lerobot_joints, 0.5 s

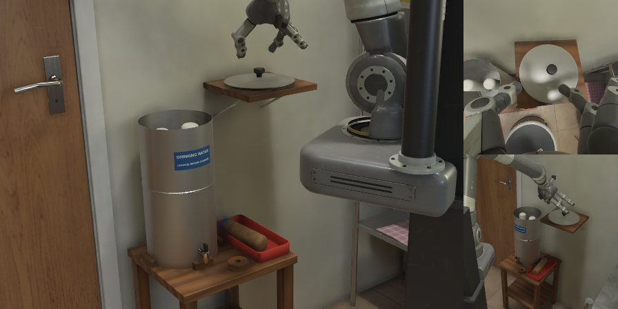R joints -9 11 -49 115 11 30 62, 537 -352 1065, 43 -33 -84, -53 -85 6, 73, tips 0 -50 176, 30 125 157, 0 46 178, -30 124 157. Torso joints 708. Base. Camera -351 1169 1356, 51 -80 -32, -84 -53 -3
{"j1.pos": -9.0, "j2.pos": 10.5, "j3.pos": -49.2, "j4.pos": 114.9, "j5.pos": 10.8, "j6.pos": 30.1, "j7.pos": 61.6, "grip.pos": 48, "thumb_x.pos": 0.0, "thumb_y.pos": -49.8, "thumb_z.pos": 175.9, "index_x.pos": 30.3, "index_y.pos": 124.8, "index_z.pos": 157.0, "middle_x.pos": 0.0, "middle_y.pos": 46.1, "middle_z.pos": 178.3, "ring_x.pos": -30.3, "ring_y.pos": 124.4, "ring_z.pos": 157.3, "t1.pos": 707.5, "forward.pos": 0.0, "left.pos": 0.0, "turn_left.pos": 0.0}

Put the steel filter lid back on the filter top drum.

{"j1.pos": -14.7, "j2.pos": 9.7, "j3.pos": -55.2, "j4.pos": 120.0, "j5.pos": 10.4, "j6.pos": 17.0, "j7.pos": 75.8, "grip.pos": 48, "thumb_x.pos": 0.0, "thumb_y.pos": -48.7, "thumb_z.pos": 175.9, "index_x.pos": 30.3, "index_y.pos": 124.8, "index_z.pos": 157.2, "middle_x.pos": 0.0, "middle_y.pos": 46.5, "middle_z.pos": 178.5, "ring_x.pos": -30.3, "ring_y.pos": 124.1, "ring_z.pos": 157.6, "t1.pos": 707.5, "forward.pos": 0.0, "left.pos": 0.0, "turn_left.pos": 0.0}
